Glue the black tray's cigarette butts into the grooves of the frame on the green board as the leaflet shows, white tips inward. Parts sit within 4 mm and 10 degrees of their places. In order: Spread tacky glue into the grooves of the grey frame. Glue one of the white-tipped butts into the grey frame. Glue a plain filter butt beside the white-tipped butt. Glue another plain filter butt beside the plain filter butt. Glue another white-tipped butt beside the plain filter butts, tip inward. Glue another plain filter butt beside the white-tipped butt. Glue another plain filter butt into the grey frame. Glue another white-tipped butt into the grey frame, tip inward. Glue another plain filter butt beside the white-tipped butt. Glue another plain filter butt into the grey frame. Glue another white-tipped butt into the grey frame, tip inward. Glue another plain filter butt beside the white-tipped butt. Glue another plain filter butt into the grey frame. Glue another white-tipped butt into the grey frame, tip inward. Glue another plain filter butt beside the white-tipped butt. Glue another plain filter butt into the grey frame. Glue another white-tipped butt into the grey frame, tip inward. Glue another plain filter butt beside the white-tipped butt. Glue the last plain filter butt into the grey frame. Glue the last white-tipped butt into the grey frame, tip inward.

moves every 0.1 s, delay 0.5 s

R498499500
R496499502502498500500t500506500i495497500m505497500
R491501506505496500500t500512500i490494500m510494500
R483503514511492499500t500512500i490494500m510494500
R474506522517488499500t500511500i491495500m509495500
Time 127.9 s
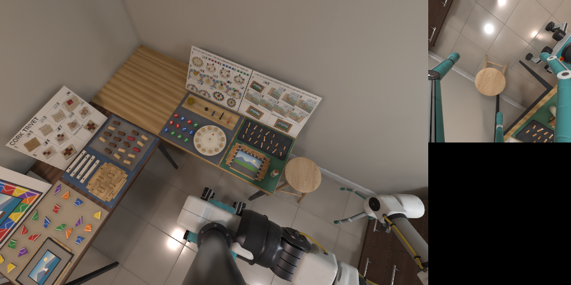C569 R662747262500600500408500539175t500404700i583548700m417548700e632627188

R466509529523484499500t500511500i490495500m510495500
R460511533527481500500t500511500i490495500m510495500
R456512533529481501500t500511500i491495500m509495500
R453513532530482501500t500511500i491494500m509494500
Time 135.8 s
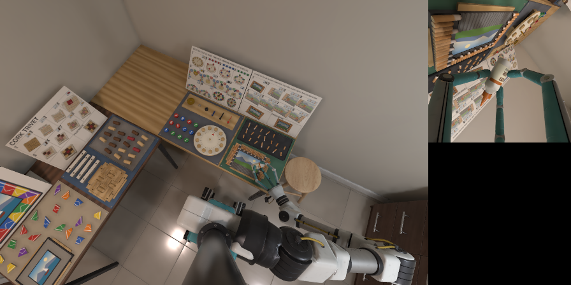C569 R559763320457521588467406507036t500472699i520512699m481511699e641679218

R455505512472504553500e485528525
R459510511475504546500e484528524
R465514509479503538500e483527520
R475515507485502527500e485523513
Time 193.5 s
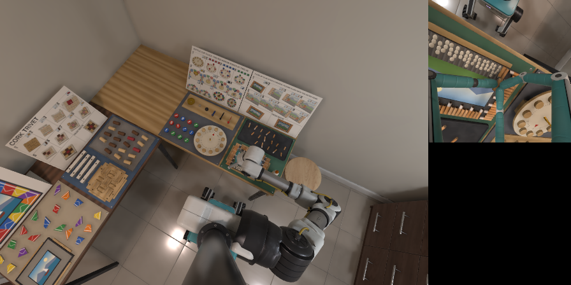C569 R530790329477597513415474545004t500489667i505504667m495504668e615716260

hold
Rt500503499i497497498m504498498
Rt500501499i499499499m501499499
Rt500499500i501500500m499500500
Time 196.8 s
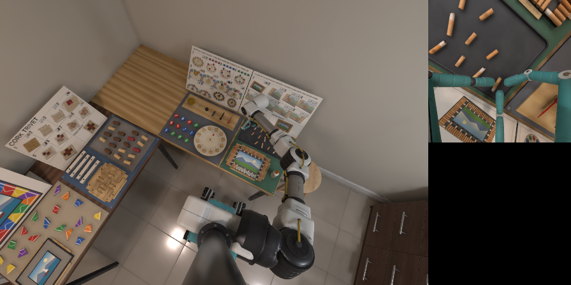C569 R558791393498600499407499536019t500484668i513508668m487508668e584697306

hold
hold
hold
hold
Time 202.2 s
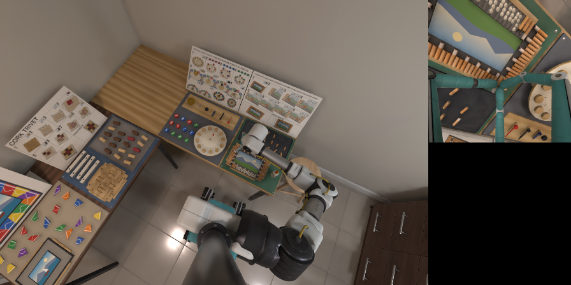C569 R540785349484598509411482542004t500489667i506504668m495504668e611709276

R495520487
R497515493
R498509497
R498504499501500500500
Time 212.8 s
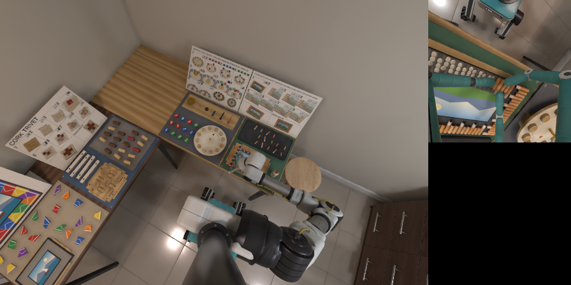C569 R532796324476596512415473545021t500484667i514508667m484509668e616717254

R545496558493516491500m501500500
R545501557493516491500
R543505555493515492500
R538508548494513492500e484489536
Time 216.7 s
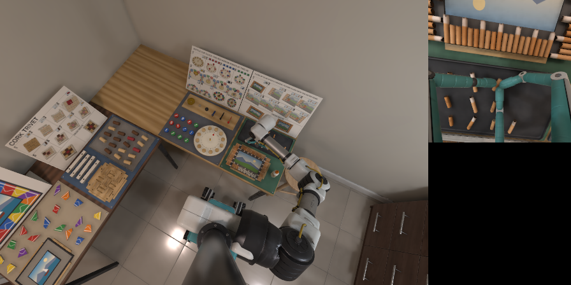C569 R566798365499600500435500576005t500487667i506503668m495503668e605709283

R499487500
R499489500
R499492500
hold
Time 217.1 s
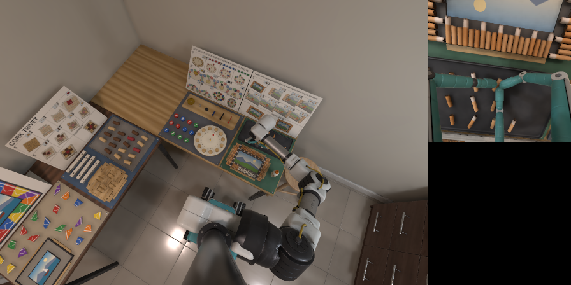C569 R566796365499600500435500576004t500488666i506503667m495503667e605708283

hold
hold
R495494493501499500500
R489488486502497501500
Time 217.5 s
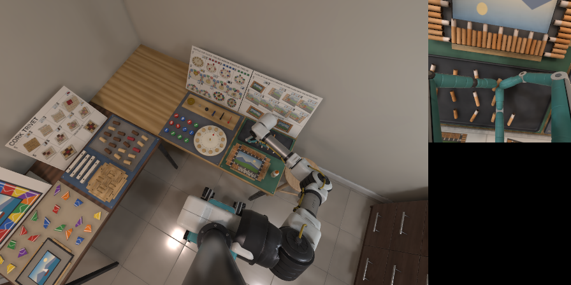C569 R566793365499600500435499576004t500488666i506503667m495503667e606707283

R479483470504493503500
R469481456506489506500
R459485442507485508500e526505458
R454489435507484509500
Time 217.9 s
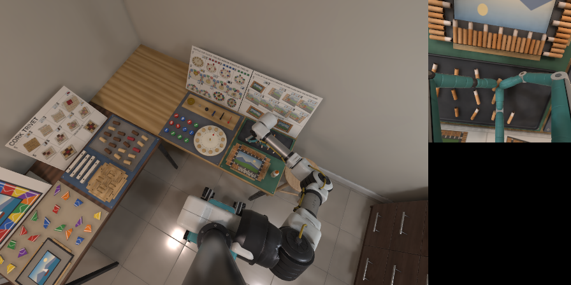C569 R566792365499600500435499576004t500488666i506503667m495503667e606707283

R452494434507483509500
R454498436506484509500
R459506444506486509500
R466514454504488508500
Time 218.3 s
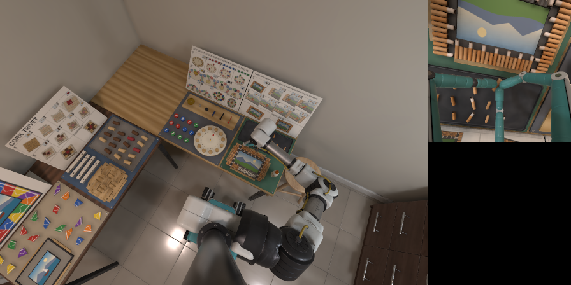C569 R561787357496600504431495572004t500488666i506503667m495503667e611708276

R475522467503491506500
R483526479502494504500
R490524488
R495518494
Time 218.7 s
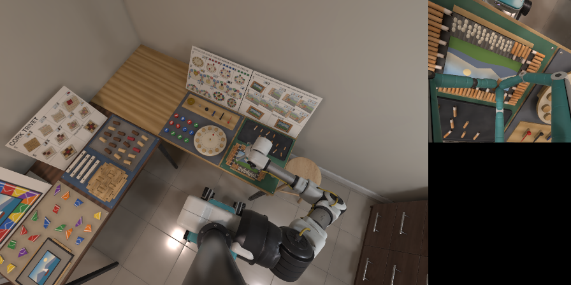C569 R543785335484598512419480555004t500488666i506503667m495503667e618711262

hold
R499504499
hold
hold
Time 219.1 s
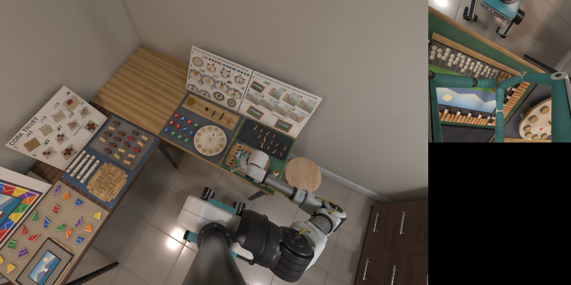C569 R535791325477596513416473546004t500488666i506503667m495503667e618715253

hold
Rt500503499i497498498m503498498
Rt500501500i501501499m499501499
Rt500497501i506503500m494503500
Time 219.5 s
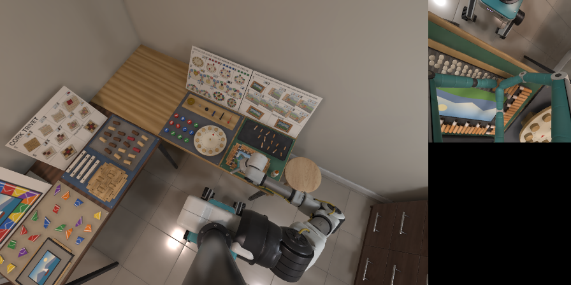C569 R534796323476596513415472545004t500488666i506503667m495503667e617716251

Rt500496501i508504500m492504500
Ri507503501m492503501
Rm497502500
R499496500500501500500i501500500
R500489502500503500500
R503480509499514499500
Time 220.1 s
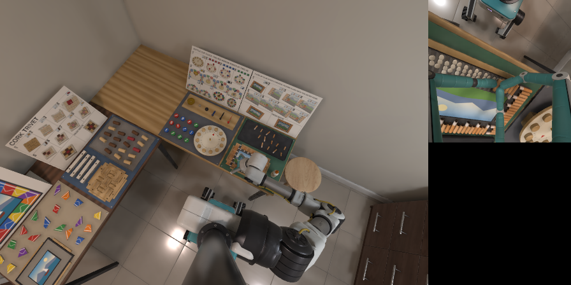C569 R534796324476596513415472545007t500488667i507505667m493505667e617716251

R508473520498530498500
R513473531496546498500e487509511
R516479539495557498500e479515516
R518486544495563498500e471519520
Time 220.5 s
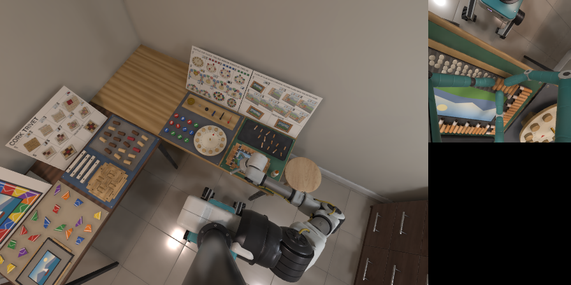C569 R534796324476596513415472545019t500484667i514508667m487508668e617716251

R519492546495566498500e463521523
R519495546494568499500e459521527
R520498547494569500500e456518530
R520499548495568500500
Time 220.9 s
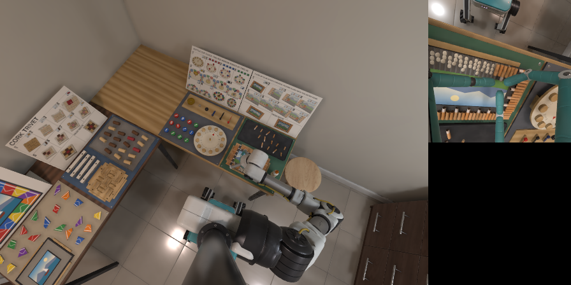C569 R536790328480597516426474562018t500484667i514507667m487508667e615718253

R521500549495568501500
R521500548496568502500
R522501548497568503500e455500537
R522502547498568504500e459494538
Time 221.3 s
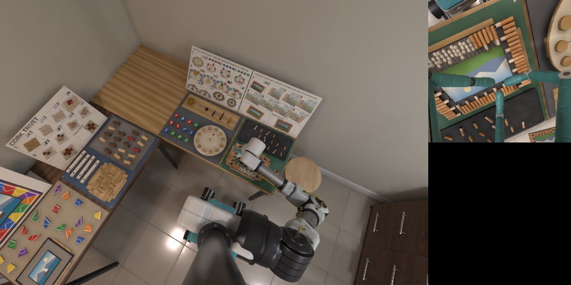C569 R545785344496598519494481598018t500484667i514507667m487508667e604724261

R523503547498568504500e462488539
R523505545499566505500
R522506544500564504500
R520509540500558504500
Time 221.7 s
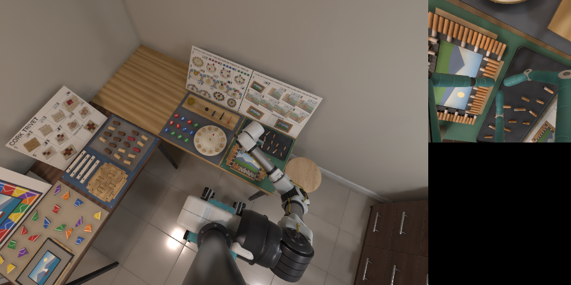C569 R552786358506599511558487580018t500484667i514507667m487508667e588728272

R517510534501550503500
R513510527502539502500
R509508519502528501500
R505505512502517500500
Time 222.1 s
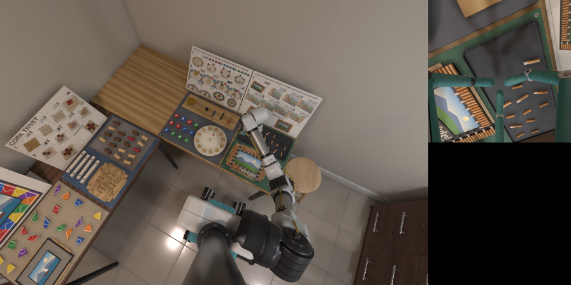C569 R561787375505600501600495507018t500484667i514507667m487508667e575725285

R503502506501509500500
hold
hold
hold
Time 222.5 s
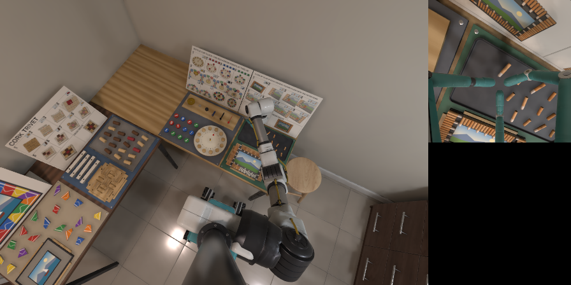C569 R567791386500600498586499449018t500484667i514507667m487508667e566718296

hold
R499499499
hold
hold
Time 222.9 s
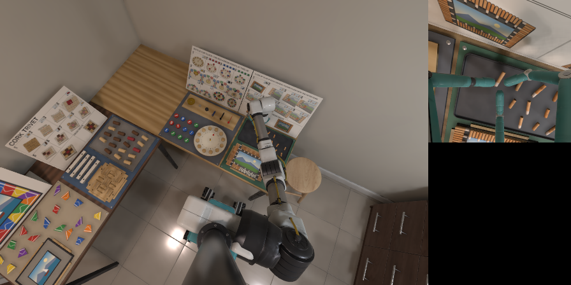C569 R568792390500600499577500436018t500484667i514507667m487508667e565715299

hold
R501502499500499499500
R502506498501498499500
R502510498
R500512499
R499510499
R498508500
R499504499500500500500
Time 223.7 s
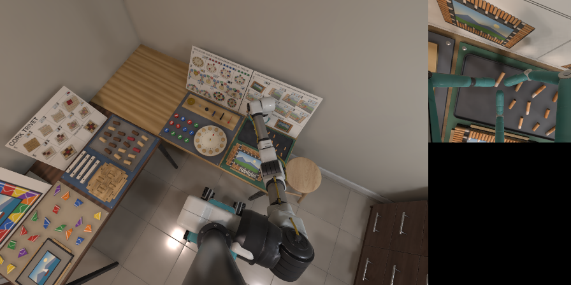C569 R569792390500600500577500436018t500484667i514507667m487508667e565715298

R499501499
hold
hold
Rt500503500i498499500m502498500
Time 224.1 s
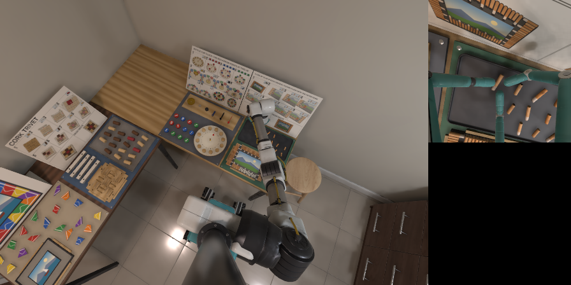C569 R569796390500600500578500437018t500484667i514507667m487508667e564716298

Rt500505500i496498500m504497500
Rt500505500i496498500
Rt500505500i496498500m504498500
Rt500501500i496498500m504498500
Rt500499500i496497500m505497500
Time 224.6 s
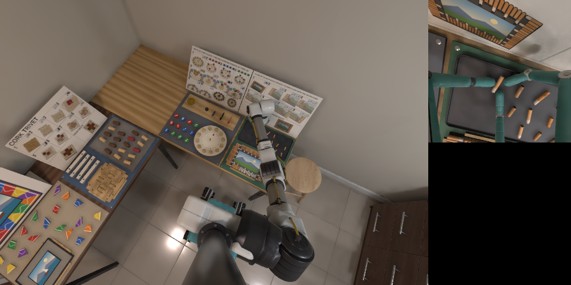C569 R569798390500600500578500437018t500484667i514507667m487508667e564716298

Ri495497500
Ri495497499m505497499
Rt500501499i499499499m501499499
Rt500504498i497498497m503497497
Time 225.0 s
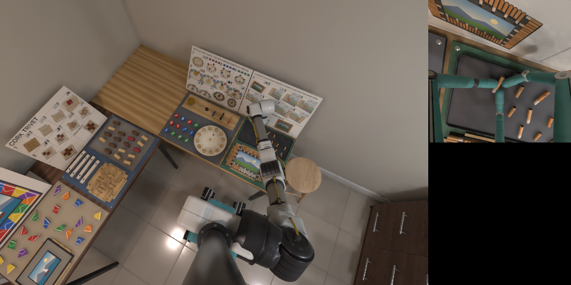C569 R569798390500600500578500437009t500490668i510506668m491506668e564716298

Rt500505497i496497496m505497496
R499495499e504497502
R499491499e505497501
R499487499e505498501
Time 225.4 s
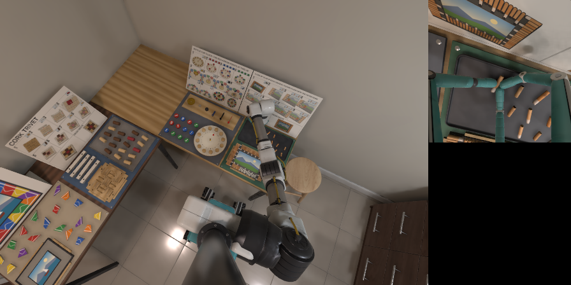C569 R569798390500600500578500437005t500488668i506504668m495504668e564716298

R499487499
R499487499
R499487499
hold
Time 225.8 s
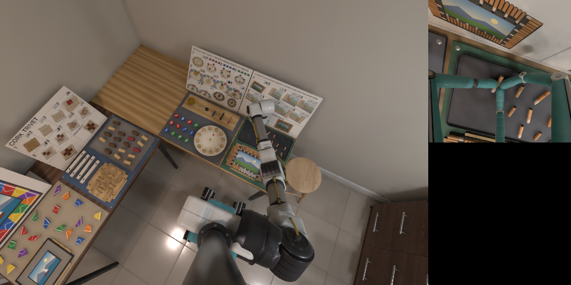C569 R569798390500600500578500437003t500489667i505504667m495504668e564716298

R499494500
hold
hold
hold
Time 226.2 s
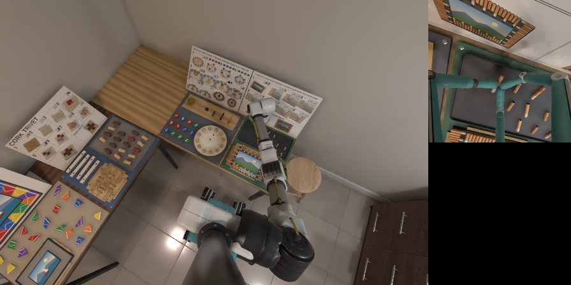C569 R569793390500600500578500437003t500489666i505504667m495504668e566716298

R496495493500492499500
R493492487499483499500
R488488475499467497500
R482485465499452496500e521523470
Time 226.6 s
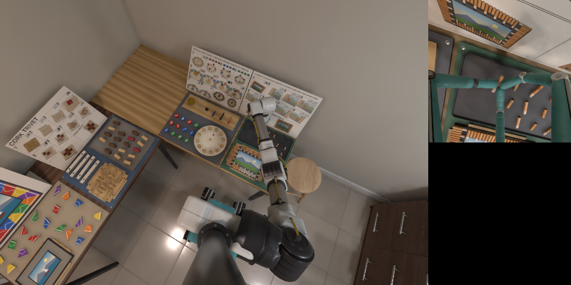C569 R569792390500600500578500437003t500489666i505504667m495504668e566716298

R478486456500440495500e529525462
R476488451500433494500e535522459
R475492448500430494500e539517458
R474494448501429494500e543511459
R474496447501428495500e546505459
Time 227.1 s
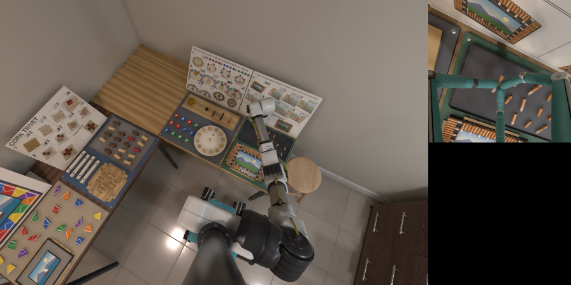C569 R568790386502600500587499451003t500489666i505504667m495504668e568719294

R474497446502428496500e548499459
R475499446503428496500e550494460
R476499446504428498500e552488461
R477500448505428499500e551483463
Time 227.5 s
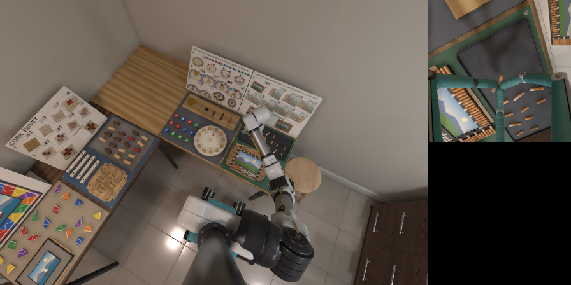C569 R562785372507600505598492520003t500489666i505504667m495504668e578727281

R477500449505428500500e549478466
R478502451505430501500e545475470
R479505454505434501500e540475475
R481510459504441502500
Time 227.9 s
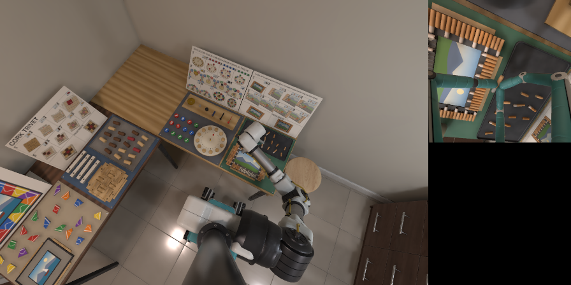C569 R553784356506599514551485585003t500489666i505504667m495504668e594728268

R483515464503448502500
R487520471502459502500
R490523479502469502500
R494521487501481502500
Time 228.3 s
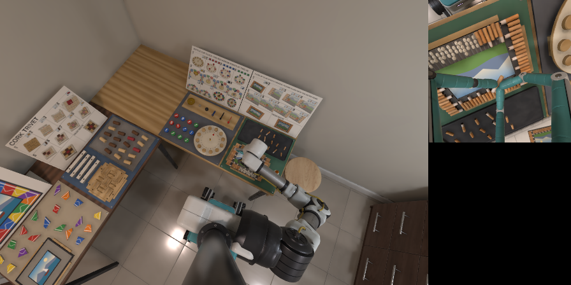C569 R545785340493598520473478594003t500489666i505504667m495504668e609722256

R496516493500490501500
R497510497
hold
hold
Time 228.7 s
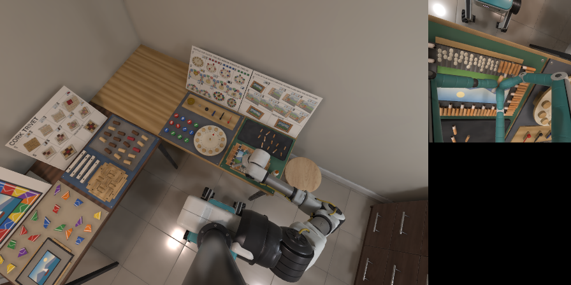C569 R539789327480597516424474559003t500489666i505504667m495504668e618716252

hold
hold
hold
hold
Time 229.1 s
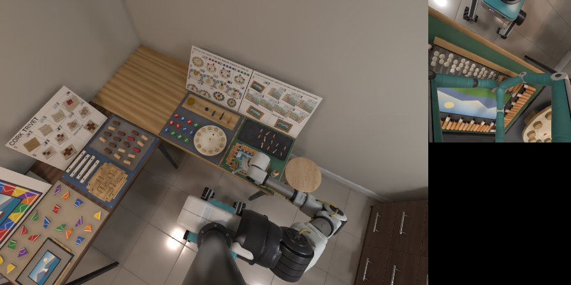C569 R537795324476596513415473546003t500489666i505504667m495504668e618716250

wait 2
Ri497497498m503497497
Rt500499500i502500499m498500499
Rt500496501i506503500m493503500
Rt500496501i508504500m492504500
Rt500497501i507503501m493503501
R499499500
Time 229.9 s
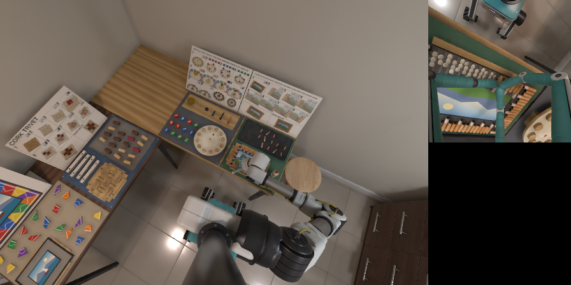C569 R537796324476596513415473545003t500489666i505504667m495504667e618716250

R499495501i501500500m499500500
R500487503
R507477512499501498500
R517470526498502496500
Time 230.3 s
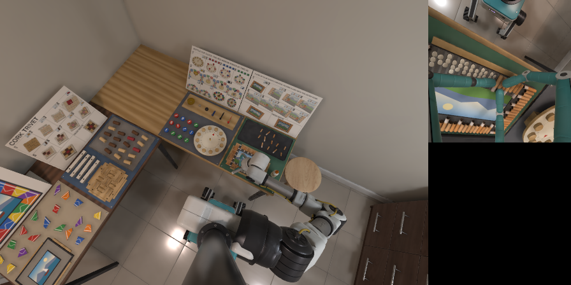C569 R537796324476596513415473545015t500486667i512507667m489507667e618716250

R528472543497503494500
R537480557495504493500
R542489565494505491500
R544495569494506491500
